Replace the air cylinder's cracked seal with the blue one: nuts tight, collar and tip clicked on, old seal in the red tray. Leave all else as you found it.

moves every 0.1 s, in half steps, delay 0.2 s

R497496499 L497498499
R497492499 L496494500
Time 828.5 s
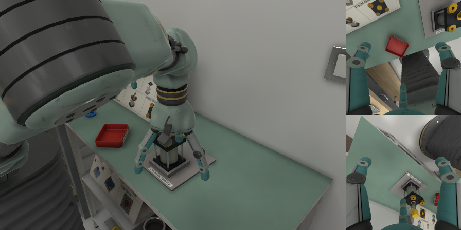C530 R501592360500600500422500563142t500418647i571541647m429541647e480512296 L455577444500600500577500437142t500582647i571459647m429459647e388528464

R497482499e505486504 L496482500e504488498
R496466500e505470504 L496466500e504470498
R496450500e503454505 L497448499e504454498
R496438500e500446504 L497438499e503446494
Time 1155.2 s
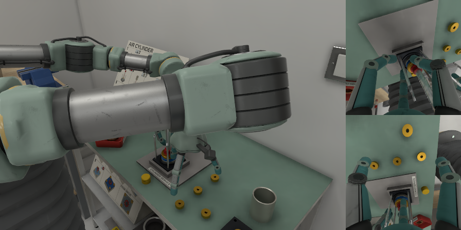C530 R510621383500600499400500498142t500418647i571541647m429541647e524532321 L499622421498596472584486447034t500525646i521487647m478488647e430554437

hold
hold
hold
hold
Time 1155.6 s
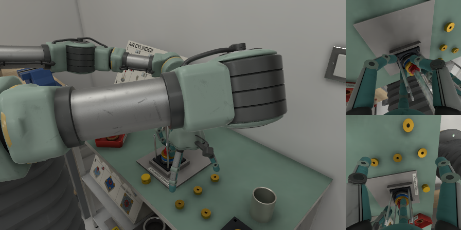C530 R510621385500600499400500498142t500418647i571541647m429541647e523532323 L500622420498595469584485448034t500525646i521487647m478488647e431555436

hold
L494496501
hold
R496496500 L493496499
L493496499
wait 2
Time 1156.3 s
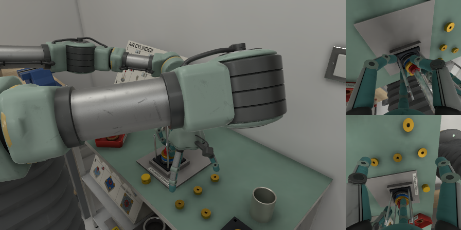C530 R509621385500600499400500498142t500418647i571541647m429541647e523532323 L500622420498595469584485448034t500525646i521487647m478488647e431555436

hold
R496498502 L497498490
R494500505502502499500 L498500483497502499500
R493500508 L498500479
R493500508 L499500480
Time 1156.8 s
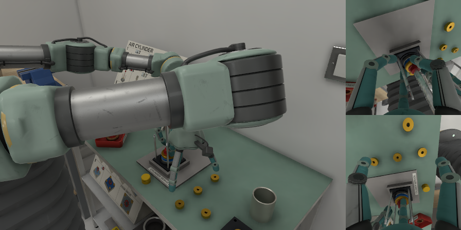C530 R509621386500600499400500499142t500418647i571541647m429541647e523532323 L500622419498595469584484447034t500525646i521487647m478488647e431555436

R493498508 L499498485
R494500505 L499498489
R496502505m499500500 L497502495
R496504502 L496504497
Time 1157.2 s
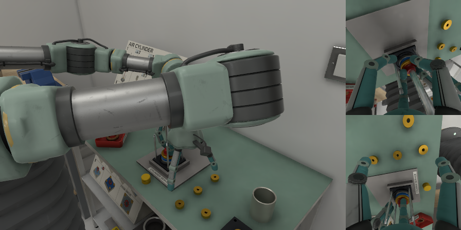C530 R509621387501600500400501499142t500418647i571541647m431540647e523533324 L501622416498595468583484447034t500525646i521487647m478487647e431555435

R496504502 L495506498m500501500
R496506502m496502499 L496508497
Rm496502498 Lm499501500
R497506499 L497508499502500499500
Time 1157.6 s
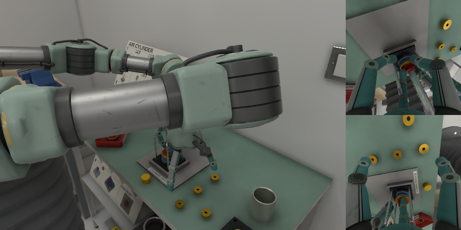C530 R508622387500600501400500499142t500418647i571541647m432540648e523533324 L500623416498595468583484447034t500525646i521487647m479487646e432556434

Rm494503497 L497508499
hold
R496500502m494503497 L497502499m499501502
R496496502 L496498497
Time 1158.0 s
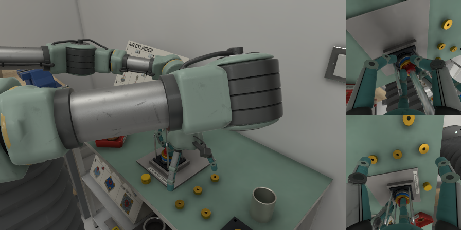C530 R509622387500600501400500499142t500418647i571541647m431540647e523534324 L500623416498595468583484447034t500525646i521487647m479487645e432556434

R496492502m494503497 L496494497
R496488502m493503497 L496492497
R496486500 L496490497m498501502
Rm492503497 L496490497m498501501
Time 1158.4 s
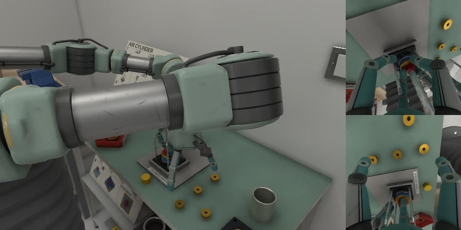C530 R509622387500600500400500499142t500418647i571541647m431540647e523533324 L501622416498595469583485447034t500525646i521487647m479487647e432555435

R496490500 L496490497
Rm493503497
R496492502 Lm497503500
Lm497504499
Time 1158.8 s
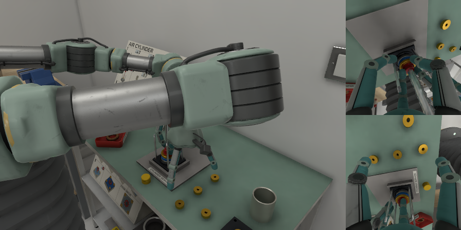C530 R509621387501600499400501499142t500418647i571541647m429541647e523532324 L501621416498595469583484447034t500525646i521487647m479485648e431555435

Rm493503496
Lm497505499
Rm493504496
L495496498m497505500
R496498502e497496508 L496498500m497506500
R497500504e498500513 L496500502
R498502505 L496502502
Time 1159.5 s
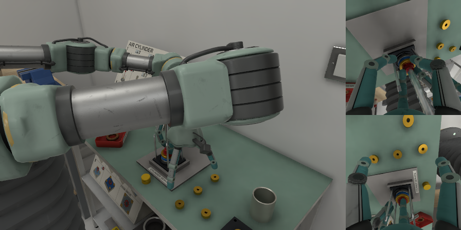C530 R509620387501600499400501499142t500418647i571541647m429541647e523532324 L501621416498595469583484447034t500525646i521487647m478486647e431555435

R498506505 L497504504
R500506500 L496506509m498506499
R501504493 L493504513m499505499
R502500490 L492500515
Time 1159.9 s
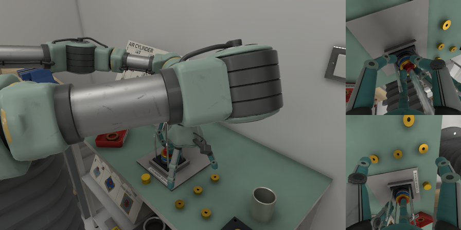C530 R509621387500600500400500499142t500418647i571541647m430541647e523532325 L501622417498595469583484447035t500525646i521487647m477488647e432555435

R502498490 L491498514e504510498
R500496491 Lm502497500
Rm499500500 L493498504
Rm504498502 Lm502496501
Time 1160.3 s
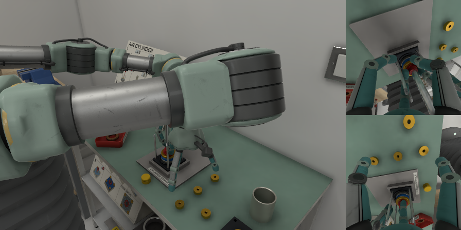C530 R510622386500600500400500499142t500418647i571541647m424544644e523532323 L500623420498595469583484447034t500525646i521487647m476492646e431556436

Rm506497503
R499498498
hold
hold
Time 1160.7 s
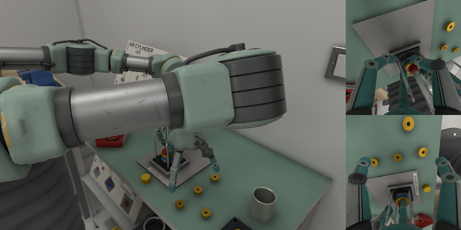C530 R510621385501600500400501499142t500417647i571541647m427542646e523532323 L500623420498595469583484447034t500525646i521487647m478487647e431556436

R497486499t500505500i496498500m504497501 L495486498
R499476498t500513500i490494500m511494501 L495472498
R506464495500504500500i490495500m511494500 L496448500
R517460489500510500500t500509499i491495499m509495499 L495432498
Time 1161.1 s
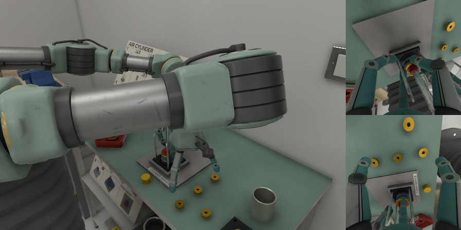C530 R510621385501600500400501499142t500421647i568539647m431540647e523531322 L500622420498595469583484447034t500525646i521487647m478487647e431555436

R527464483500516500500t500506499i491495499m508495499 L493420499
R535476480500520500500t500505500i491494500m509494500 L489418501
R538486478500522500500t500505500i490494500m510494500 L473428509502500499500
R542492476500524500500t500507500i489494500m511494500 L456442516504502500500
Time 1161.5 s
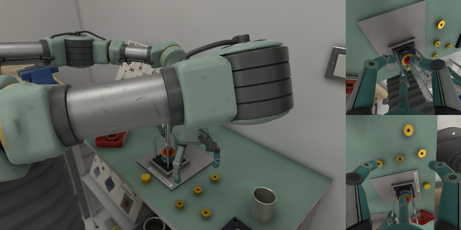C530 R514615383500600500400500506114t500434647i555532646m444532647e524528318 L500610420498595469583484447034t500525646i521487647m478487647e430547439

R549494472499526498500t500508500i490494500m510494500 L439456525506504499500
R556496469499530498500t500508500i490494500m510494500 L431466527506506499500
R561496466500532500500t500508500i496498500m504498500 L422476532506506499500
R563498465500534500500t500508500i496498500m504498500 L414480534508506498500
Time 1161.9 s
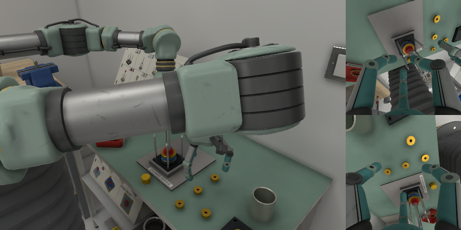C530 R522614379500600499402501521090t500442647i543525647m456525647e524529312 L493601423499596472583485445034t500525646i521487647m478487647e421542449

R563496465500534500500t500509500i497498500m504498500e500502475 L403480539510506497500
R562496463499534498500t500505500i499500500m501500500e501504479 L394478544511508499500
R563494465501534497500i494497499m506497499e501502484 L386476546511508499500
R563496465502534499500t500503500i498499500m501499500 L385476547511508499500
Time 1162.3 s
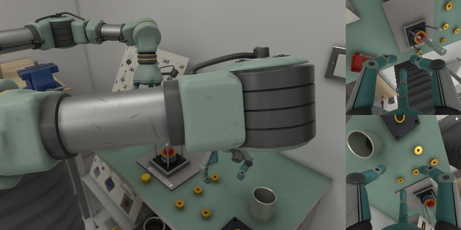C530 R534614373500600499409500541075t500452647i538522647m462522647e525529306 L478597429499597477580487442034t500525646i521487647m478487647e407539461

R563496465500534500500i497498500m503498500 L385476547511508499500e402486547
R560498464500534500500t500507499i494496499m507496499 L385476547511508499500
R556498469500532500500t500501500i499499500m501499500 L386476549511508499500
R549496472499528498500t500501500i502501500m498501500 L386476549512508498500
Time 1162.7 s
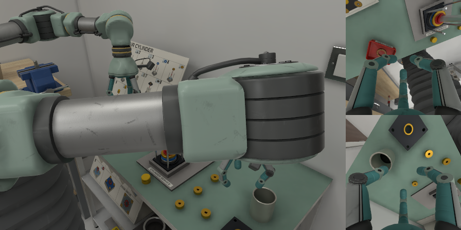C530 R546613366500600500419500559068t500456647i535521646m464521646e525530302 L457593438500599484577490437034t500525646i521487647m478487647e388536470

R540496477499522498500 L386478549513508500500
R531496482499516498500 L386478546512510501500
R520496487502512499500 L393478542510508502500
R511496492 L405480538509508500500
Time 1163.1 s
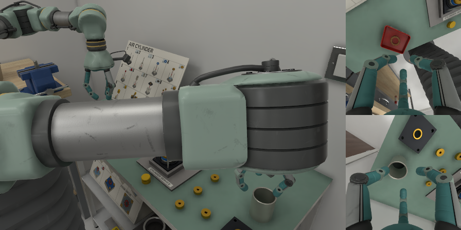C530 R555613362500600500430500571067t500458647i535520646m464520646e525531301 L437590447500600492574494433034t500525646i521487647m478487647e368532474

R506496495500504500500 L422484532509506500500
L439486525507504501500
L456490516
L472492510503502501500
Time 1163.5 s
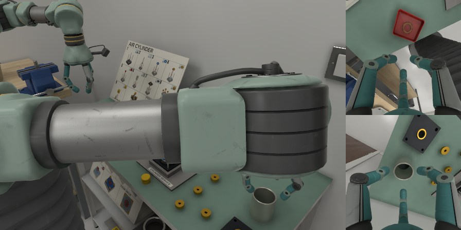C530 R557613360500600500433500575068t500458647i536521646m464521646e525532301 L421587453500600498571498429034t500525646i521487647m478487647e352529474

hold
L492496502
hold
hold
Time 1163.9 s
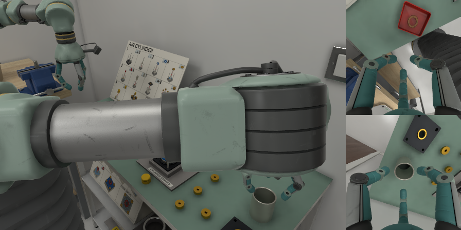C530 R557613360500600500433500575068t500458647i536521646m464521646e525532301 L417586455500600499570500428034t500525646i521487647m478487647e348528474

hold
hold
hold
L501500497
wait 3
R497504499
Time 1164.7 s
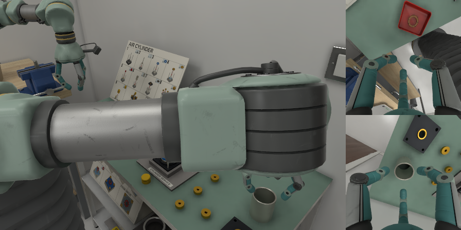C530 R557613360500600500433500575068t500458647i536521646m464521646e525532301 L417586455500600499570500428034t500525646i521487647m478487647e349528474

R496512497
R496526497
R497536499
R497538499
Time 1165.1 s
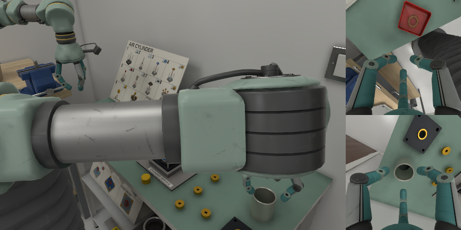C530 R557616360500600500433500575068t500458647i536521646m464521646e525533301 L417586455500600499570500428034t500525646i521487647m478487647e349528474

R499534498
R499522498
R497514499
hold
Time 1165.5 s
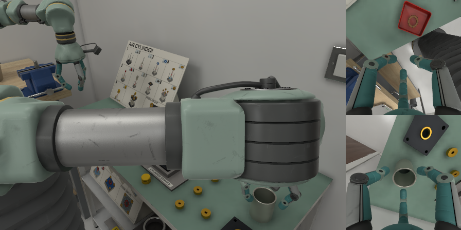C530 R558622360500600500433500575068t500458647i536521646m464521646e525537303 L417586455500600499570500428034t500525646i521487647m478487647e349528474

R496502497
hold
hold
R497498499
hold
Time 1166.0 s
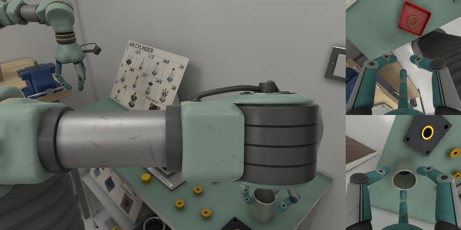C530 R557623360500600500433500575068t500458647i536521646m464521646e525537303 L417586455500600499570500428034t500525646i521487647m478487647e349528474

hold
Rt500505500i496498500m504498500
hold
Rt500505500
Rt500505500i496498500m504498500
Rt500505500i496498500m504498500
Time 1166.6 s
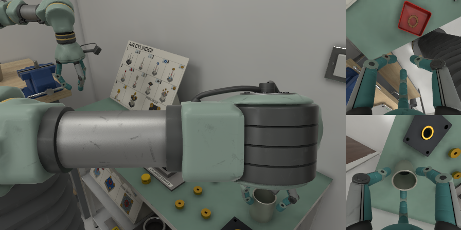C530 R557624360500600500433500575060t500462647i533519646m467519646e525537303 L417586455500600499570500428034t500525646i521487647m478487647e349528474

Rt500505500i496498500m499500500
Rt500505500i501500500m499501500
Rt500501500i499499500m502499500
Rt500503499i494497499m507496499
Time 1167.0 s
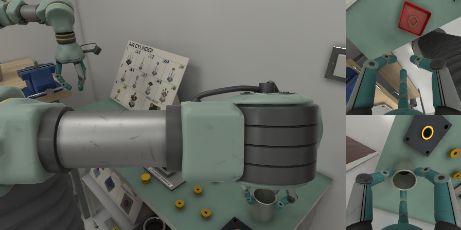C530 R557623360500600500433500575055t500467647i531518647m467519647e525537303 L417586455500600499570500428034t500525646i521487647m478487647e349528474

Rt500506498i489494497m511493497
Rt500508497i487493496m512493496
hold
R497490499m512495497
R497480499
R496464500
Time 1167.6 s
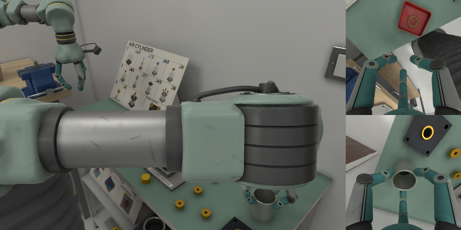C530 R557623360500600500433500575052t500469646i530517646m469517646e525537303 L417586455500600499570500428034t500525646i521487647m478487647e349528474

R494448501
R485436510
R473434521
R458438531
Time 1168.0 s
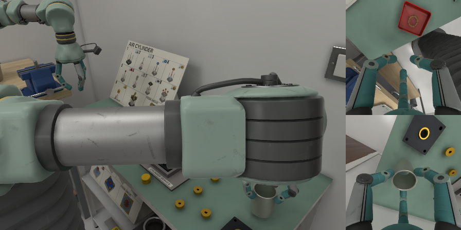C530 R557616361500600500433500575052t500469646i530517646m469518646e525533301 L417586455500600499570500428034t500525646i521487647m478487647e349528474

R449444540
R443448546
R435448552
R425444560
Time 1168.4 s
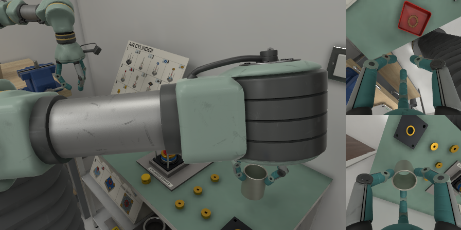C530 R549606367500600500433500575052t500469646i530517646m469518646e524528303 L417586455500600499570500428034t500525646i521487647m478487647e349528474

R414440565e494462548
R410436570e490456559
R407434572e489460565
R407434573e486464568
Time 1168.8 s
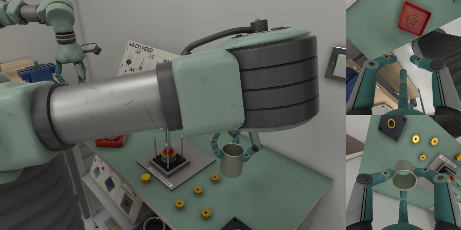C530 R535596379500600500433500575052t500469646i530517646m469518646e523521310 L417586455500600499570500428034t500525646i521487647m478487647e349528474

R407434573e483464575
R413436571
R417440566 L499496498
R428446556
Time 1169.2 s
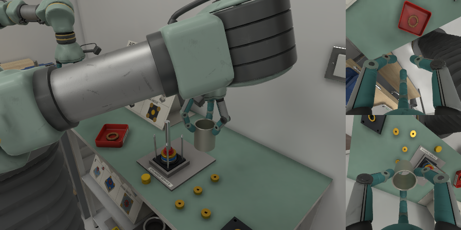C530 R518585392500600500433501575052t500469646i530517646m469518646e520514322 L417586456500600499570500428034t500525646i521487647m478487647e349528474

R438456546
R450462538
R454468533
R458472531
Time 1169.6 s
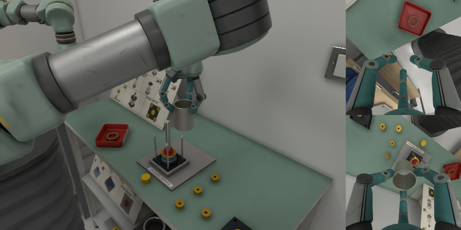C530 R507577401500600500433501575052t500469646i530517646m469518646e517509331 L417586456500600499570500428034t500525646i521487647m478487647e349528474

R458474531
R463488528
R471506522
R481522512
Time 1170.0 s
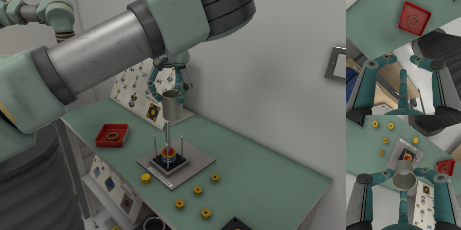C530 R499573407500600500433500575052t500469646i530517646m469518646e513507338 L417586456500600499570500428034t500525646i521487647m478487647e349528474

R490522503
R496516497
R498508496
hold
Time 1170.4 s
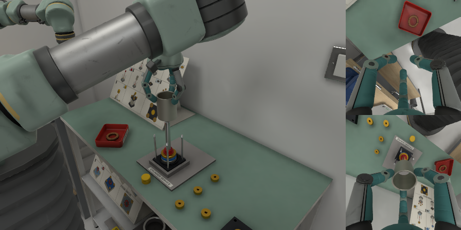C530 R497577409500600500433500575052t500469646i530517646m469518646e513509341 L417586456500600499570500428034t500525646i521487647m478487647e349528474

hold
R501498497
hold
hold
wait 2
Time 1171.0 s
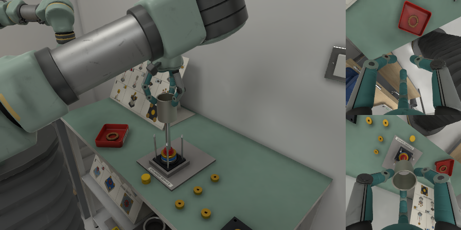C530 R497578409500600500433500575052t500469646i530517646m469518646e513509341 L417586456500600499570500428034t500525646i521487647m478487647e349528474

hold
R499498494
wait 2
R500496496
hold
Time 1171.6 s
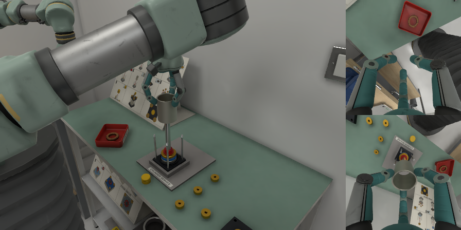C530 R497578409500600500433500575052t500469646i530517646m469518646e513509340 L417586456500600499570500428034t500525646i521487647m478487647e349528474

hold
R499508498
R498522496
R498548496
R500568496i487495496
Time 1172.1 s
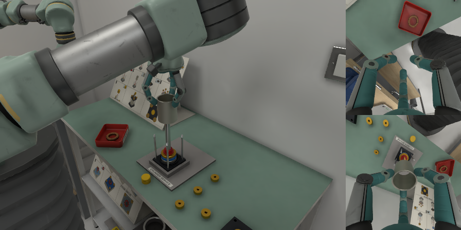C530 R497580409500600500433500575052t500469646i530517646m469518646e514510340 L417586456500600499570500428034t500525646i521487647m478487647e349528474

R501584497
R501590497
R498586496
R498578496
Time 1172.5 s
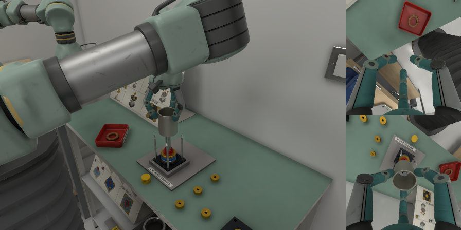C530 R497594409500600500433500575052t500469646i530518646m469518646e516519342 L417586456500600499570500428034t500525646i521487647m478487647e349528474

R498558496
R499542498
R498526496
R500518496
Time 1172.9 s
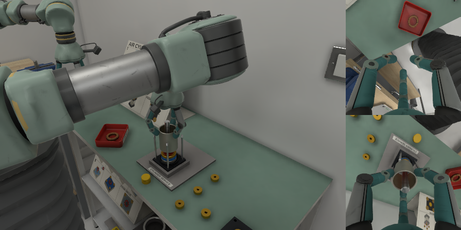C530 R497606409500600500433500575052t500469646i530518646m469518646e516527343 L417586456500600499570500428034t500525646i521487647m478487647e349528474

R501512497
R501510497
R499512498
R498512496
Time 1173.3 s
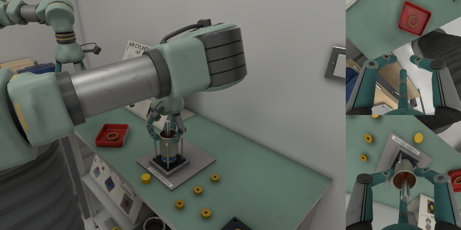C530 R497609409500600500433500575052t500469646i530518646m469518646e516529343 L417586456500600499570500428034t500525646i521487647m478487647e349528474

R498514496
R500512496
R501508497
R501504497
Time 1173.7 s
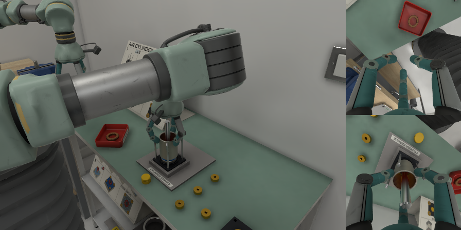C530 R497612409500600500433500575052t500469646i530518646m468518646e517531344 L417586456500600499570500428034t500525646i521487647m478487647e349528474

Rt501506499i489494497m512495497
hold
hold
Ri487494496
